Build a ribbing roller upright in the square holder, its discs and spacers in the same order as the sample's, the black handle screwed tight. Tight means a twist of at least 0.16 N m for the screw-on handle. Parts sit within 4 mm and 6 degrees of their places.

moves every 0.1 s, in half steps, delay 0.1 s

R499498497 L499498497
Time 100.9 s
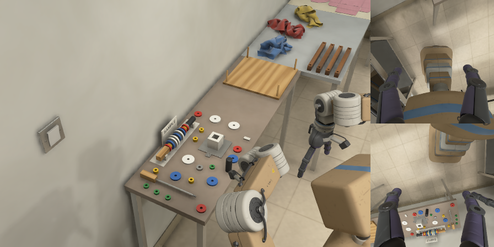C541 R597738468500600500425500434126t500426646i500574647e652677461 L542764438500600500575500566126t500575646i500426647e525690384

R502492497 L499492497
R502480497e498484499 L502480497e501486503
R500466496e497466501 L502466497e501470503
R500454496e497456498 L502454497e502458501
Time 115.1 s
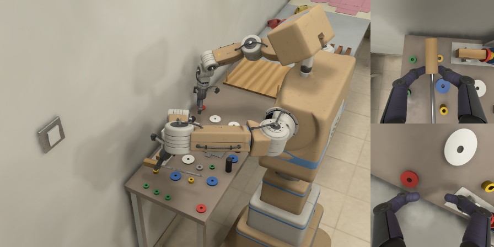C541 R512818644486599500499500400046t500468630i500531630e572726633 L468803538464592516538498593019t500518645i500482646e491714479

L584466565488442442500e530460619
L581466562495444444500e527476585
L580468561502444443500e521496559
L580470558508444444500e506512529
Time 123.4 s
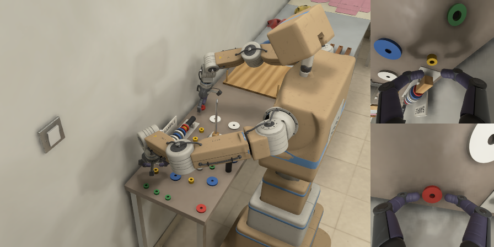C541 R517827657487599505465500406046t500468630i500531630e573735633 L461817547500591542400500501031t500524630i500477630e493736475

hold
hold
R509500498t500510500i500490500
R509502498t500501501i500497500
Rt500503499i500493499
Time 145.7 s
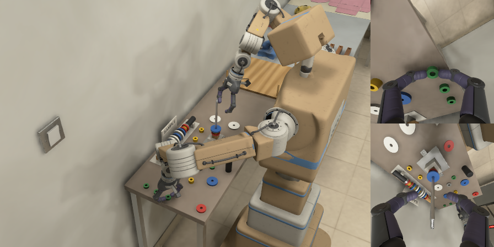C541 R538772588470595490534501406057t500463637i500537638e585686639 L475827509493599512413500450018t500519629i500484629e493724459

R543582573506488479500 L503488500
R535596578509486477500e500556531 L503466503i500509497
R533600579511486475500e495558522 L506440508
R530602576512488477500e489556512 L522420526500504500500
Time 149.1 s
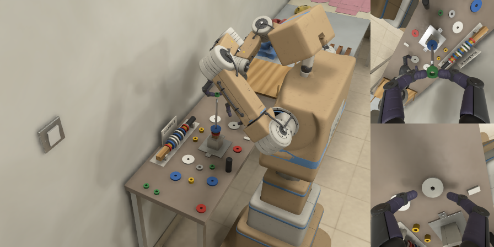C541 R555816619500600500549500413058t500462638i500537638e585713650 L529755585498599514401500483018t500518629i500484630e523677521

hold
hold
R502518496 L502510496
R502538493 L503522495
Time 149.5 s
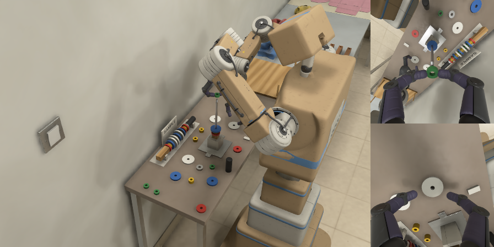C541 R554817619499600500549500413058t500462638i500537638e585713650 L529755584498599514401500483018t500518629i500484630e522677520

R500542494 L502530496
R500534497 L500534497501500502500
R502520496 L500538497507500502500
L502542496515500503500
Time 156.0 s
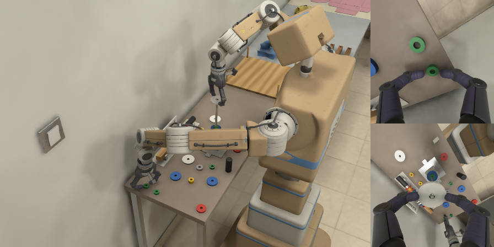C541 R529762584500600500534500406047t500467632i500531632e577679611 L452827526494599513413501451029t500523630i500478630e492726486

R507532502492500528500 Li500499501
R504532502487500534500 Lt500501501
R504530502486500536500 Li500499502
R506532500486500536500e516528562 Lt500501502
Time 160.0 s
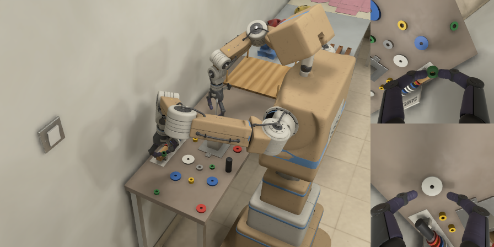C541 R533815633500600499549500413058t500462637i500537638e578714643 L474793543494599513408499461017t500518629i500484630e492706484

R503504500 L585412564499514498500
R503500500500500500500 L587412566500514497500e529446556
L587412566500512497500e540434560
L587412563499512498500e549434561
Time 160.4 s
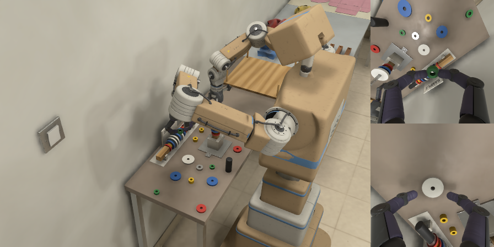C541 R533816633500600500549500413058t500462637i500537638e578715642 L492776556495599514405500470017t500518629i500484630e497695493

L588410564499514498500e559430560
L584414563499514498500e562440558
L587418566502512499500e566448560
L589446566502510499500
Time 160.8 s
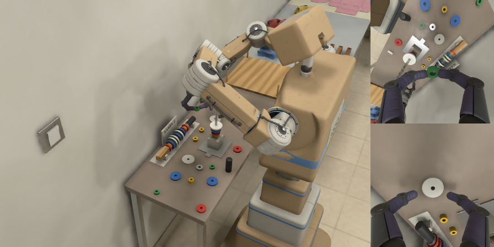C541 R533816633500600500549500413058t500462637i500537638e578715642 L509757570496599513402499479017t500518629i500484630e509680505

L588476564
L568498550500504500500
L546508532
L528510518502500499500
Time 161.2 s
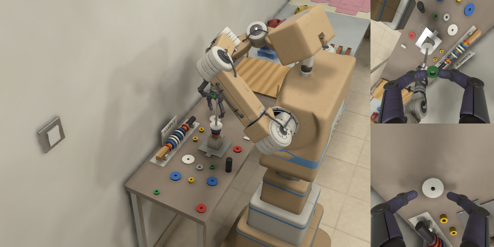C541 R533816633500600500549500413058t500462637i500537638e578715642 L526753582497599513401499483017t500518629i500484630e520676517

L519506510
L511502504
L507500502
hold
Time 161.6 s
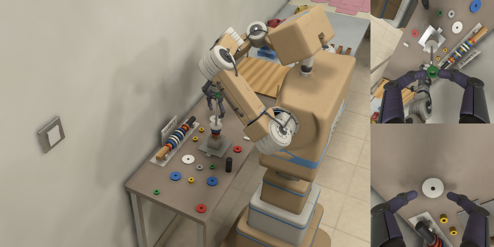C541 R533816633500600500549500413058t500462637i500537638e578715642 L529755585497599514401500483017t500518629i500484630e523677521

hold
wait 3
R500496494 L499498493
hold
hold
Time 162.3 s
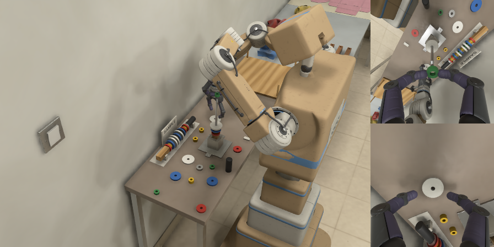C541 R533816633500600500549500413058t500462637i500537638e578715642 L529755585498599514401500483017t500518629i500484630e522677521

hold
R502516496 L502512496
R502536493e494538492 L503526495
R502542493e494546492 L502534496
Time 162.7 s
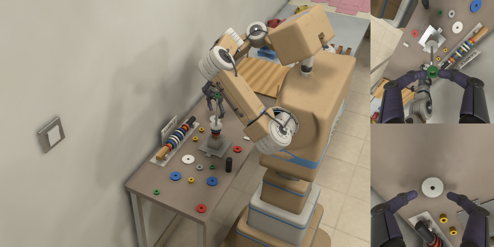C541 R533818633500600500549500413058t500462637i500537638e577716642 L529756585498599514401500483017t500518629i500484630e522678521

R502536496 L500538497
R502520499 L502544496513500502500
L502552496525500505500
L500566494535500507500
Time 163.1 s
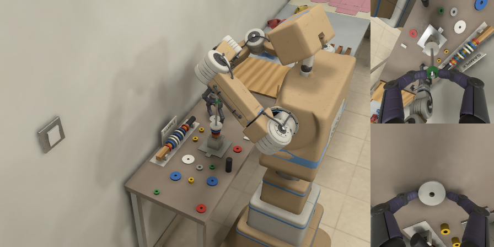C541 R532825632500600500549500413058t500463637i500537638e577723641 L529765585497598517401500483017t500518629i500484630e517683521

Rt500499501 L502580496539502506500
L505586496528500502500
L502586496e478560505
R503502497t500498501 L502576499503500500500
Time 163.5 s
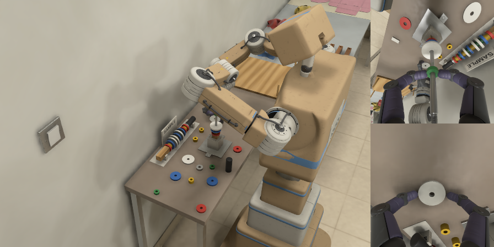C541 R532825632500600500549500413058t500463637i500537638e577723641 L529781585494592539401500483017t500518629i500484630e507695516

L502562499
L500536497
Ri500501501 L500512497
hold
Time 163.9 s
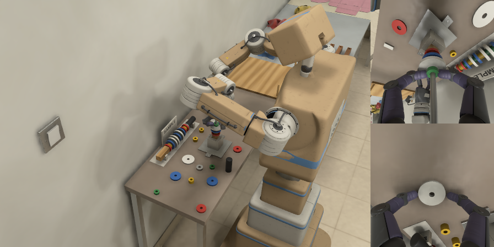C541 R532825632500600500549500413058t500463637i500537637e577723641 L529794585494591540401500483017t500518629i500484630e505704519

hold
R503506497t500501499i500494493 Lt500496499i500508497
R503510497t500512493i500488493 L500496497t500499499i500503499
R503512497t500508496i500499500 Lt500501500i500499500
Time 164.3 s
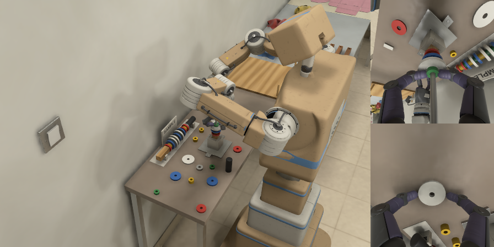C541 R532825632499600500549501413054t500463636i500534634e577723641 L529794585494591540401500483017t500518629i500484630e505704519

R505510496t500503499i500499501 L502494493t500503500i500497500
Ri500496501 L507492471t500504500i500496500
Rt500501501i500496500 L509492445
Rt500503500i500496499 L503496426i500497500
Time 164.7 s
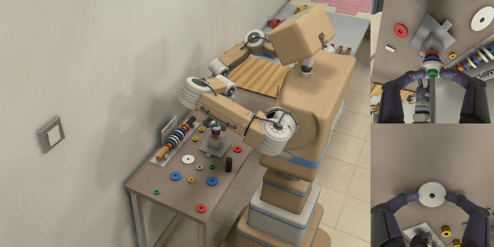C541 R532826632499600500549500413049t500466633i500532633e577724641 L530794581493591540401500483024t500522629i500481630e504704517

Rt500504499i500496498 L492504416
R505498496 L469516411500500500500i500498500e460508419
R505484496t500504499i500495498 L448528410t500500501
R503456495 L436534412500500500500
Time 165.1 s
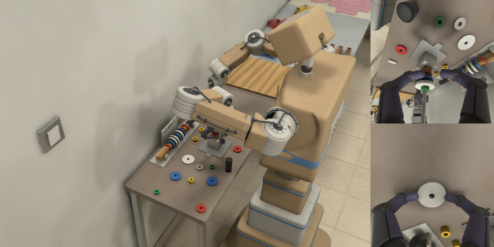C541 R533826632500600500549500413048t500466632i500531632e577724641 L525796563493591541401500483028t500523629i500478630e498704504

R502428490 L434536412
R501404476500504500500 L434536412
R501388460500506500500 L431538412501500502500e497540366
R499378449499508498500 L432544416e507536379
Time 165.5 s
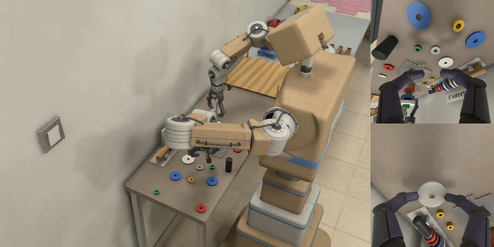C541 R532810629499600500547501412048t500467632i500531632e578715643 L510804545493591541401500483029t500523630i500478630e491712478

R498378444500508497500 L441546427e516542398
R499376443500508497500e495420460 L462544451e515544435
R499380443499508498500e500414453 L485536479e505534475
R499376443499510498500e506408442 L498524494
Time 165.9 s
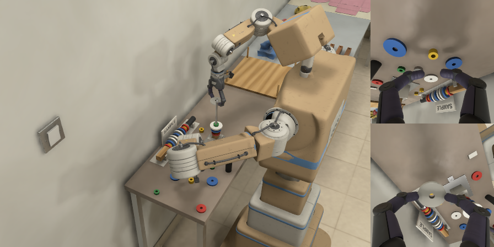C541 R531784617499600501542501409048t500467632i500531632e579699639 L499814531493591542401500484029t500523630i500478630e494721456

R500380445499510498500e508416435 L502514499
R499376440499508498500e513416426 L502508499
R500386438499508498500e514426420
R498422423499506498500e503452419 L503500500
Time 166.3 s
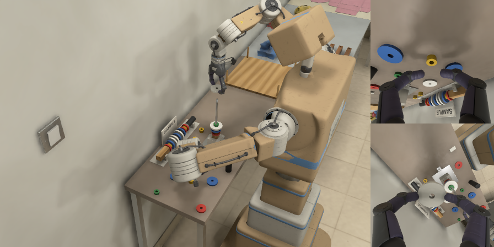C541 R530759605499600501536501407048t500467632i500531632e582680626 L499818531493591541401500483029t500523630i500478630e495724456

R496462412499504498500e489482425
R497492422
R499510449
R503514469
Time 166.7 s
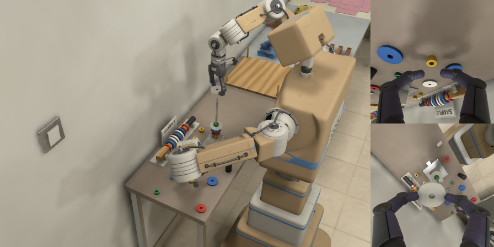C541 R529752588500600501534501406048t500467632i500531632e581673611 L499818531493591542401500483029t500523630i500478630e494724456

R503510482
R502504487
hold
R503500497
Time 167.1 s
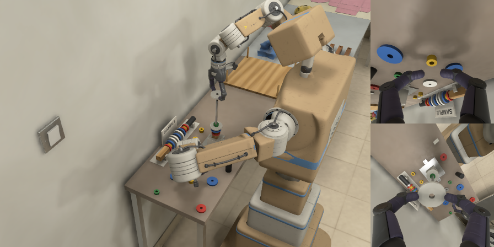C541 R529754584500600500534500406048t500467632i500531632e579675609 L499818531493591542401500483029t500523630i500478630e494724456

hold
hold
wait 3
R505498503 L503496503
L504496505
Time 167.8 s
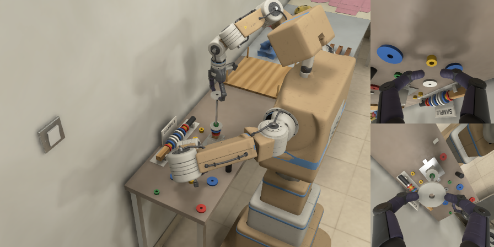C541 R529755584500600500534500406048t500467632i500531632e579675609 L499818531493591542401500483029t500523630i500478630e494724456

hold
hold
hold
R504510499i500494497 L501514502
R504524499i500493497 L503532503
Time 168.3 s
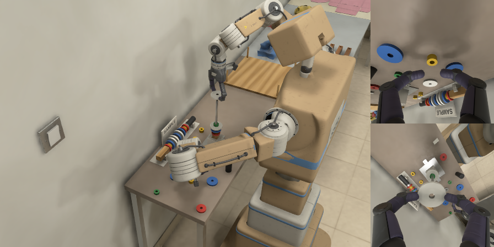C541 R529755584500600500534500406048t500467632i500531632e579675609 L499818531493591542401500483029t500523630i500478630e494724456

R504532499t500504499 L504538502
R504534499t500506498i500492496 L503530500
R504534502498502507500 L503516500
R504532502496502514500
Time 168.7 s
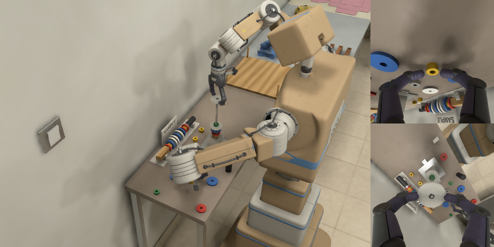C541 R529761584500600500534500406047t500466632i500530631e577678611 L499825532493591541401500483029t500523630i500478630e494729458

R505530503492500522500t500506498
R504528502489500530500
R506528500487500534500 L503498500
R506530500487500534500 L503498500
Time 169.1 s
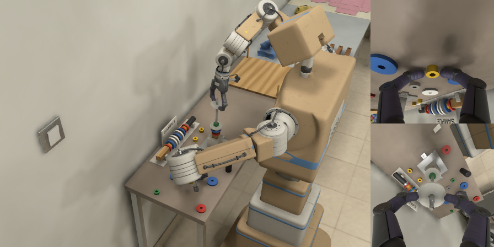C541 R529768584485599495533500406047t500467632i500530630e578682623 L499826532493591542401500483029t500523630i500478630e494730458

R506536500489500530500
R506546500491500526500
R504556502494500515500e491542521
R503568500e482544507
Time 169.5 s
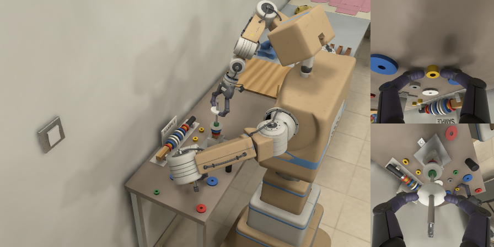C541 R529777584464592487533500406047t500467631i500530630e580689635 L499826532493591542401500483029t500523630i500478630e494730458

R503566500
R504556502
R504530502
hold
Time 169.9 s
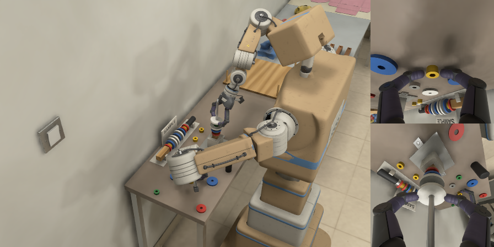C541 R529790584462591487533500406047t500467631i500530630e577698635 L499826532493591542401500483029t500523630i500478630e494730458

hold
hold
Rt500503499i500496499 L502498499t500495500i500505500
Rt500500499i500499500 L503498497
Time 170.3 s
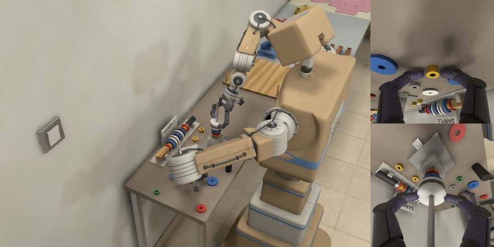C541 R529792584462591487533500406047t500467631i500530630e576700635 L499826532493591542401500483028t500523630i500478630e494730458

R504496502t500498503i500502501 L503496497t500495500
R508494504t500497505i500503504 Lt500497500i500505500
R533492511 Lt500501499i500502499
R559490523t500500501i500503504 Lt500499498i500506497
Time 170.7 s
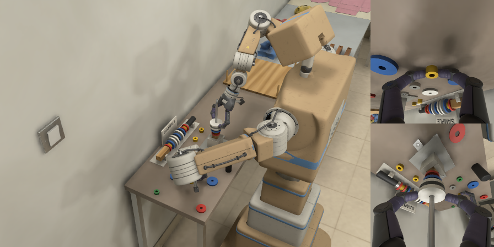C541 R530791584461591487533500406053t500464635i500533632e577699635 L499826531493591542401500483020t500518631i500482631e494730458

R570492546500498500500t500500499 Lt500496496i500509495
R569494570 Lt500495497
R557498599500496500500t500499500e589504590 L503492500t500493497i500509496
R540500616500494500500e610514593 L503484500i500508497
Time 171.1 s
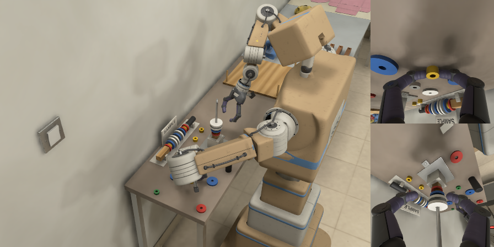C541 R544790596461591486534500406055t500464635i500536635e586698647 L499826531493591542401500483018t500519629i500484629e494730458

R532502628500494500500i500500501e623524587 L503460503
R530502629500494500500e626522569 L506438508i500509497
R529502630498496501500e621522550 L515416524
R529502627500496500500e604524533 L524402540
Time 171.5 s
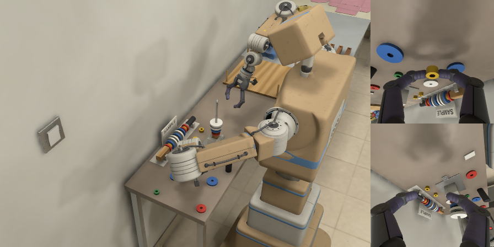C541 R550791623461591484538500408056t500463635i500536636e611702665 L500816533493591542401500483017t500518629i500484630e494725457

R525500604501496502500e576528519 L530396554500500500500
R518500577501496502500e552524511 L532396559
R511498541e521512503 L533396561
R505498512e503504500 L534394563
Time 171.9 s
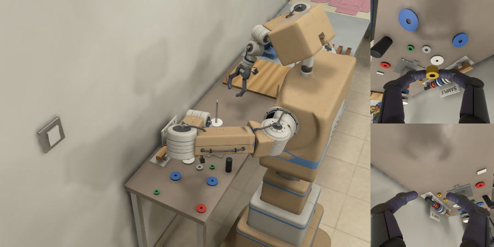C541 R554792643461590482541500409056t500463635i500536636e630707670 L506795544493590542401500483017t500518629i500484630e492711466

Re494502500 L535396560
L535394560
L536394561e534420555
L536396561e540426550
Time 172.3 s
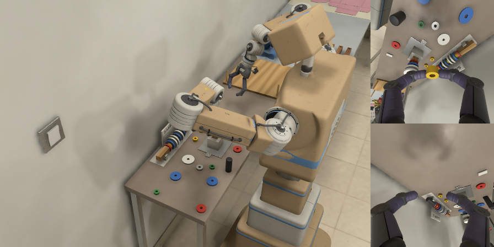C541 R555792644461590483541500409056t500463635i500536636e631708670 L513773557493591542401500483017t500518629i500484630e496694481

L534396563e543432548
L537408563
L543440573
L545478578
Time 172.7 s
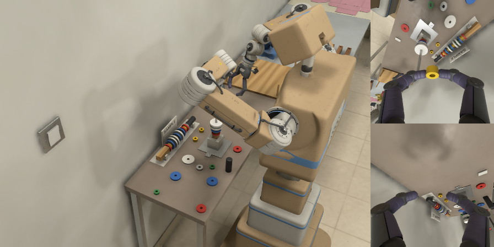C541 R555792644461590483541500409056t500463635i500536636e631708670 L521753572493591542401500483017t500518629i500484630e505678491

L534502563
L524512540t500495498i500510495
L514512522
L507506512
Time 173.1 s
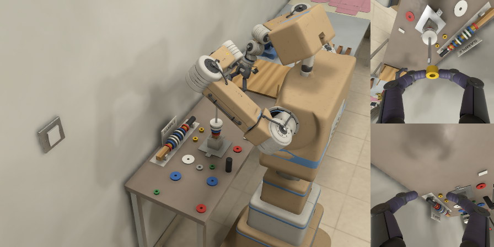C541 R555792644461590483541500409056t500463635i500536636e631708670 L528754584493591541401500483017t500518630i500484630e511678506

L507504505
L505502503
hold
hold
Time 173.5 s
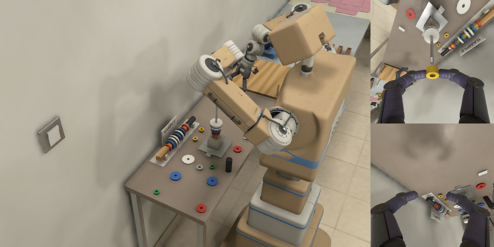C541 R555792644461590483541500409056t500463635i500536636e631708670 L529755586493591542401500483017t500518630i500484630e512679508

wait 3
R499496496 L499498493
R498496494
hold
hold
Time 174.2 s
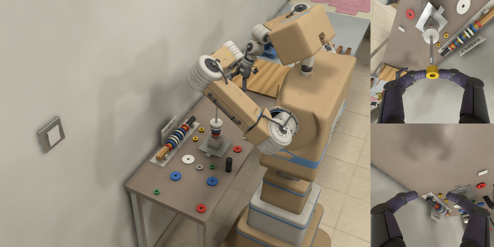C541 R554791643461590483541500409056t500463635i500536636e631707670 L529755585493591542401500483017t500518630i500484630e511679508

hold
L500510497
L502526499
L503536497
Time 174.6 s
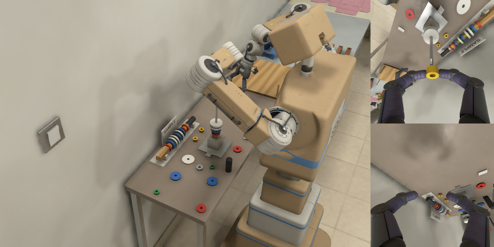C541 R554791643461590483541500409056t500463635i500536636e631707670 L529757585493591542401500483017t500518630i500484630e511679508

L502542496e493522514
L502556496e490528516
R500496497 L502572496
L502586496
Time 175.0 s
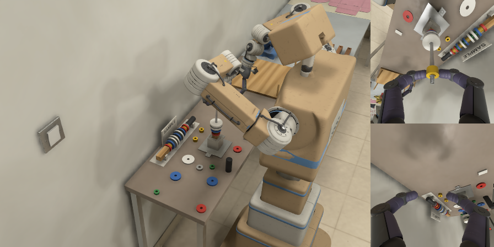C541 R554791643461590483541500409056t500463635i500536636e630707670 L529768586493591542401500483017t500518630i500484630e509684511

L500592497
L500584497
L502568496
L502538496
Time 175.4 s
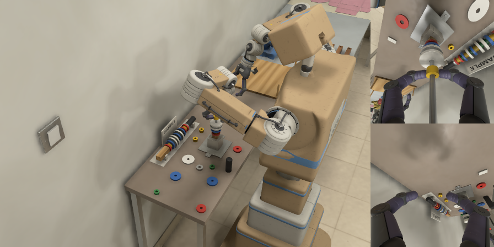C541 R554791643461590483541500409056t500463635i500536636e630707670 L529787586493591541401500483017t500518630i500484630e506697517

hold
hold
hold
Lt500496498i500507497
L500496497t500499499i500503499
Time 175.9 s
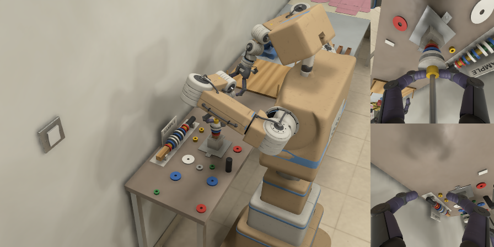C541 R554791643461590483541500409056t500463635i500536636e630707670 L529790586493591542401500483017t500518630i500484630e505701518

L502494496t500501500i500499500
L502494490t500503500i500497500
L506492466t500505501i500495500e494488484
L507492440t500515501i500482502e487484469
